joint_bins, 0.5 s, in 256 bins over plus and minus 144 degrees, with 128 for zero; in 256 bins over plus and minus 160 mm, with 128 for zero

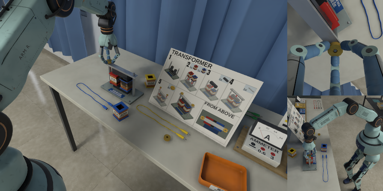R joints -5 47 60 0 66 -92, 632 62 965, 0 1 -100, -13 99 1, 23, tips 0 -20 146, 17 10 146, -17 10 146. Torso joints 288. Base. Camera -102 -390 1423, 73 24 -63, 36 -93 5

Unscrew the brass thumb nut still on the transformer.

128 128 128 128 128 75 15 128 128 128 128 128 128 128 128 128 128 128 128 128
